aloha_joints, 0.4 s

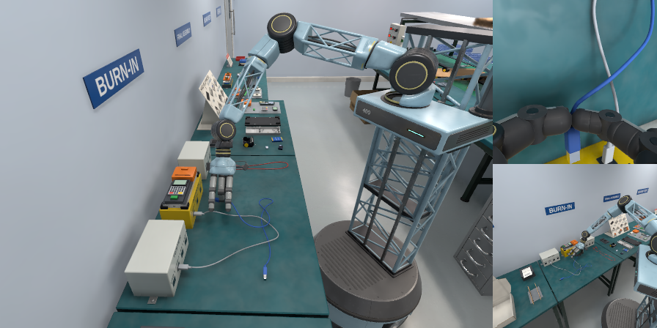R joints 59 76 48 97 -41 27 -65, 731 -168 46, 24 42 -87, 39 78 48, 0, tips 0 -15 158, 30 95 176, 0 6 160, -30 94 176. Torso joints 660. Base. Camera 990 620 756, -35 -76 -55, -90 43 -2
[1.032, 1.325, 0.831, 1.691, -0.719, 0.474, -1.139, 0.00, 0.000, -0.015, 0.158, 0.030, 0.095, 0.176, 0.000, 0.006, 0.160, -0.030, 0.094, 0.176, 0.660, 0.000, 0.000, 0.000]

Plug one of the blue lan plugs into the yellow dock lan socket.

[1.013, 1.389, 0.848, 1.583, -0.729, 0.526, -1.170, 0.00, 0.000, -0.012, 0.157, 0.030, 0.102, 0.173, 0.000, 0.001, 0.157, -0.030, 0.103, 0.172, 0.660, 0.000, 0.000, 0.000]
